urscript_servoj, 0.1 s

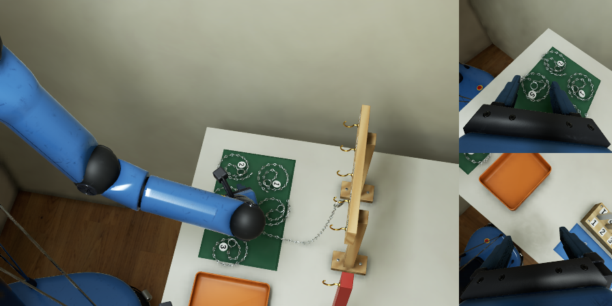R joints -28 0 102 4 -80 142, 464 4 100, 31 24 -92, 88 -44 18, 94. L joints 7 18 64 -37 -106 -59, 434 392 59, -45 53 -72, 76 65 0, 61. Torso joints 769. Camera 758 -260 1422, -22 48 -85, 93 38 -3
servoj([-0.4866, 0.0042, 1.7884, 0.0688, -1.3986, 2.4851]) # right
rq_move(0) # right
servoj([0.1294, 0.3186, 1.1132, -0.6476, -1.8503, -1.0363]) # left
rq_move(90) # left
set_torso([0.769])

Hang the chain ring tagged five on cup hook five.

servoj([0.1401, 0.3246, 1.0991, -0.6308, -1.8477, -1.0155]) # left
rq_move(98) # left
